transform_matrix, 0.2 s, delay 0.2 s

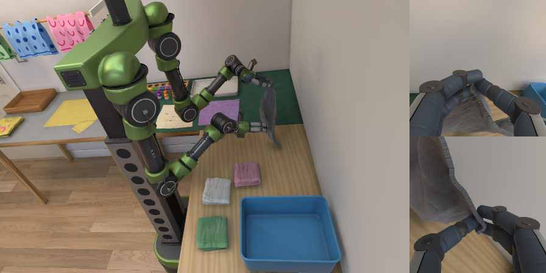R 491 69 204, 93 19 -32, 37 -58 73, 0, tips 0 -6 143, 12 8 145, -12 6 145. L 529 251 323, 86 -40 -31, -31 -90 30, 0, tips 0 5 142, 12 -3 144, -12 -7 145. Base. Camera 446 -897 1062, -18 73 -66, 98 9 -17
right matrix: 0.046 0.372 0.927 0.491 0.794 -0.577 0.192 0.069 0.606 0.727 -0.322 0.204; gripper: 0.000; thumb: 0.000 -0.006 0.143; index: 0.012 0.008 0.145; middle: -0.012 0.006 0.145
left matrix: 0.399 -0.308 0.864 0.529 0.168 -0.901 -0.399 0.251 0.901 0.305 -0.308 0.323; gripper: 0.000; thumb: 0.000 0.005 0.142; index: 0.012 -0.003 0.144; middle: -0.012 -0.007 0.145
base: 0.000 0.000 0.000

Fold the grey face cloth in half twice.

right matrix: -0.015 0.338 0.941 0.502 0.875 -0.451 0.176 0.061 0.484 0.826 -0.289 0.230; thumb: 0.000 0.003 0.138; index: 0.012 -0.002 0.141; middle: -0.012 -0.001 0.141
left matrix: 0.547 -0.160 0.822 0.523 0.392 -0.818 -0.421 0.264 0.740 0.552 -0.385 0.314; thumb: 0.000 -0.004 0.138; index: 0.012 0.002 0.142; middle: -0.012 0.003 0.141
